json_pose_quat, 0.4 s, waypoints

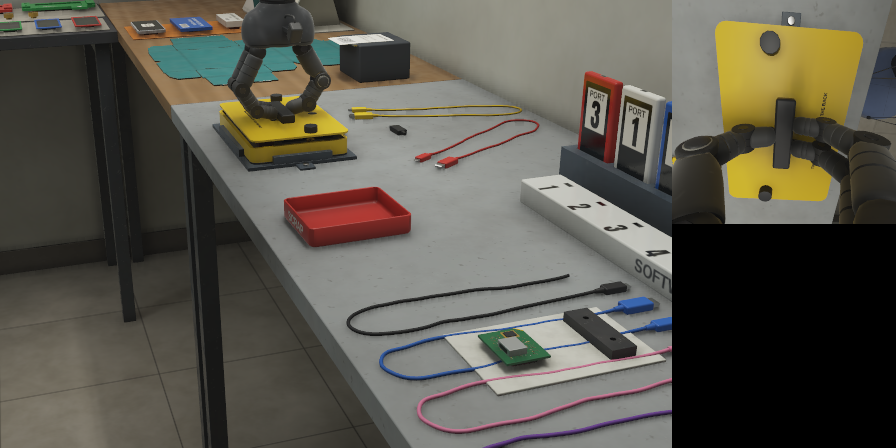R 587 -500 894, -1 0 -100, -71 71 1, 16, tips 0 -20 158, 15 18 160, -15 18 160. Base. Camera -637 -1195 1278, 83 41 -37, 44 -90 -1
{"arm": {"position": [0.587, -0.500, 0.894], "rotation": [0.003, 0.384, -0.923, -0.003], "gripper": 0.016, "thumb": [0.000, -0.020, 0.158], "index": [0.015, 0.018, 0.160], "middle": [-0.015, 0.018, 0.160]}, "base": [0.000, 0.000, 0.000]}

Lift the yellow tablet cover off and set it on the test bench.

{"arm": {"position": [0.587, -0.500, 0.903], "gripper": 0.001, "thumb": [0.000, -0.004, 0.149], "index": [0.015, 0.004, 0.153], "middle": [-0.015, 0.004, 0.153]}}
